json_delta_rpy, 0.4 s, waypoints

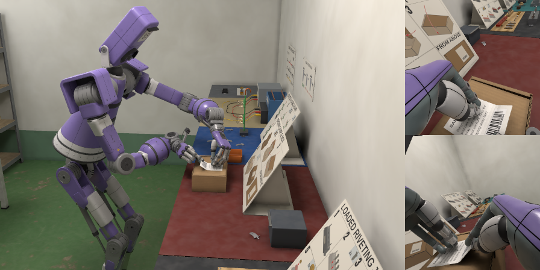R 481 -43 918, 89 -21 -41, -4 -92 40, 0, tips 7 45 123, 18 44 123, 6 44 67, -10 42 59. L 542 -59 918, -23 -34 -91, -82 57 0, 0, tips 15 -41 125, 21 -51 126, 4 -50 125, -12 -51 122. Base. Camera 893 -1582 1586, -24 91 -33, 97 26 0

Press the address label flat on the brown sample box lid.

{"right": {"position": {"x": -0.4, "y": 0.3, "z": 0.0}, "thumb": {"thumb_x": 8.0, "thumb_y": 1.4, "thumb_z": 0.0}, "index": {"index_x": -0.5, "index_y": 1.6, "index_z": 0.5}, "middle": {"middle_x": 0.0, "middle_y": 0.0, "middle_z": 4.5}, "ring": {"ring_x": 0.0, "ring_y": -1.1, "ring_z": 4.6}}, "left": {"position": {"x": -13.9, "y": -2.1, "z": -7.1}, "rotation": {"roll": 0.1, "pitch": 0.1, "yaw": 0.0}, "thumb": {"thumb_x": 0.6, "thumb_y": -3.9, "thumb_z": -1.4}, "index": {"index_x": 0.2, "index_y": 3.0, "index_z": -1.0}, "middle": {"middle_x": 0.0, "middle_y": 0.2, "middle_z": -0.8}, "ring": {"ring_x": -0.1, "ring_y": -0.3, "ring_z": 0.3}}, "base": {"forward": 0.0, "left": -0.1, "turn_left": 0.0}}
